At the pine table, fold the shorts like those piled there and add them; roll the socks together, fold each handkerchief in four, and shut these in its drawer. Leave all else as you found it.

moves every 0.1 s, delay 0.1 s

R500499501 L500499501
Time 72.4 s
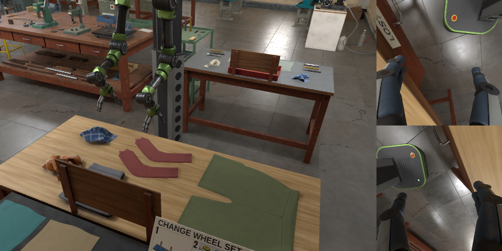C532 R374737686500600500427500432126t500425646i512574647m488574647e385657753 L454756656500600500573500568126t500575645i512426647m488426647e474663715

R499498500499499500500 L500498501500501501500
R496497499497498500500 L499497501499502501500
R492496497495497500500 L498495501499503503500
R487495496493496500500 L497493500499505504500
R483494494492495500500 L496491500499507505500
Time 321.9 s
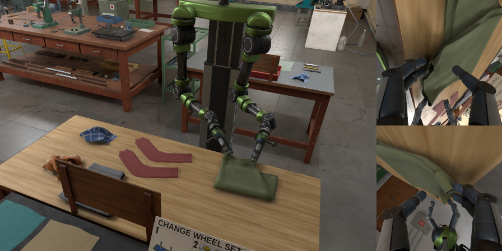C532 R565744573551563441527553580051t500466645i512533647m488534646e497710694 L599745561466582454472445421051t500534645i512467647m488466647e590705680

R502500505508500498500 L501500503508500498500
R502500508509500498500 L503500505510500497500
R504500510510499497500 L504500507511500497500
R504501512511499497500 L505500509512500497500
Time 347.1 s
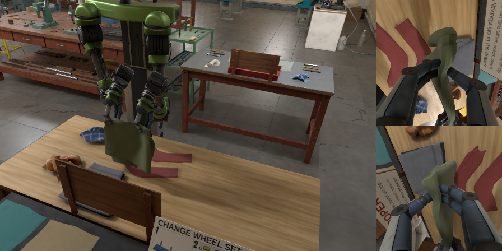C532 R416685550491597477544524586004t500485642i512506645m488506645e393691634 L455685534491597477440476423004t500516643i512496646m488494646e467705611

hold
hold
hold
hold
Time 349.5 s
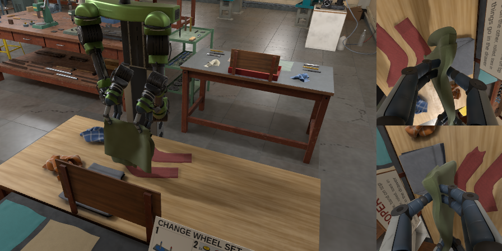C532 R416685550491597477544524586004t500485642i512506645m488506645e393691634 L455685534491597477440476423004t500516643i512496646m488494646e467705611

hold
hold
hold
hold
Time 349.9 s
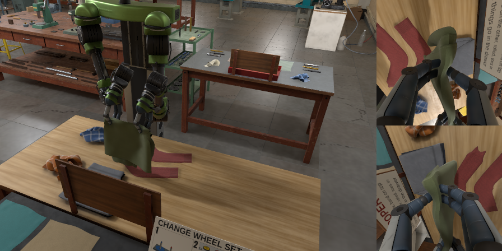C532 R416685550491597477544525586004t500485642i512506645m488506645e393691634 L455685534491597477440476423004t500516643i512496646m488494646e467705611

L499499501
R495499501 L495499501
R491499501 L491498501
R485498501 L485498501
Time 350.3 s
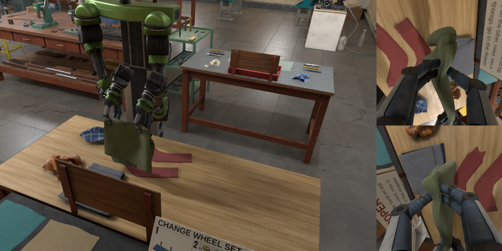C532 R415685550491597477544524586004t500485642i512506645m488506645e392691634 L454685534491597477440476423004t500516643i512496646m488494646e466705611

R480497500 L481497500
R477497500 L478497500
R476498500 L476497500
R475497500 L476497500
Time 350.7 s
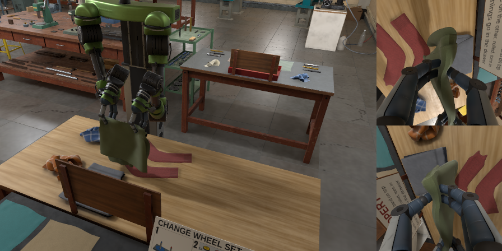C532 R409684550491597477544524586004t500485642i512506645m488506645e389692634 L448684534491597477440476423004t500516643i512496646m488494645e464705610

R475497499 L476497500
R475497499 L476497499
R477498500 L477497499
R480498500 L481497500
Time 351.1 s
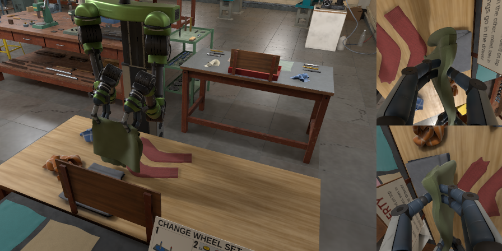C532 R401684549491597477544524586004t500485642i512506645m488506645e385693634 L440684533491597477440476423004t500516643i512496646m488494645e460704609

R485498501 L485498501
R491498501 L491498501
hold
R498500500 L499500500
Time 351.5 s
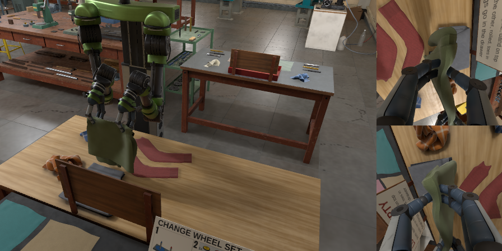C532 R396684549491597477544524586004t500485642i512506645m488506645e383694634 L435684533491597477440476423004t500516643i512496646m488494645e459704609

R498501499 L499502499
R497504497 L498504497
R497506496 L497505495
R496509494 L496508493
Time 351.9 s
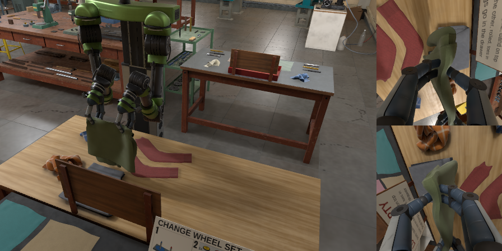C532 R395685548491597477544525586004t500485642i512506645m488506645e383694634 L434685532491597477440476423004t500516643i512496646m488494645e459704609

R495510492 L496510492
R495512490 L496512491
R495513490 L495512490
R495513490 L495513489
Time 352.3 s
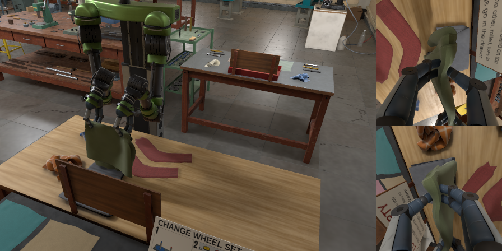C532 R394689545491597477544524586004t500485642i512506645m488506645e381694634 L433689528491597477440476423004t500516643i512496646m488494645e459704610

R495513490 L495513489
R494513489 L495513490
R494514489 L495513490
R495514489 L495513490
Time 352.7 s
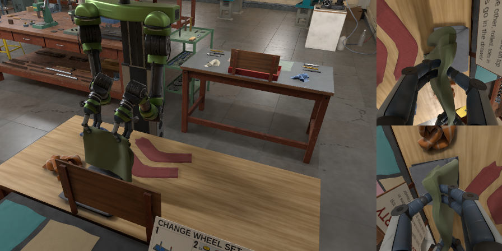C532 R392694540491597477544524586004t500485642i512506645m488506645e380695633 L431694524491597477440476423004t500516643i512496646m488494645e459705611

R495514490 L495514489
R495513490 L495514489
R494514490 L496514489
R495513490 L495513490
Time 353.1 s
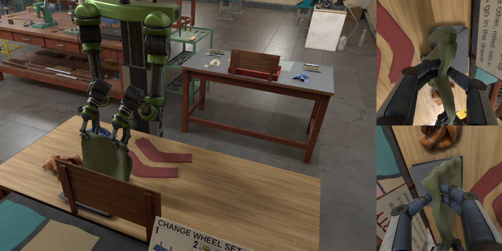C532 R391699536491597477544524586004t500485642i512506645m488506645e379695633 L430699520491597477440476423004t500516643i512496646m488494645e458705611

R495514490 L495513490
R495513490 L495513490
R494514489 L495513490
R495513490 L496513490
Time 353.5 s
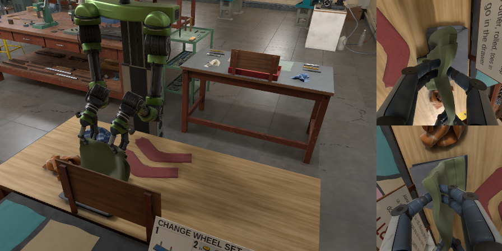C532 R389704532491597477544524586004t500485642i512506645m488506645e378695632 L428704516491597477440476423004t500516643i512496646m488494645e458705611

R495512491 L496512491
R496511493 L496511492
R496509494 L497509494
R497507496 L497506495
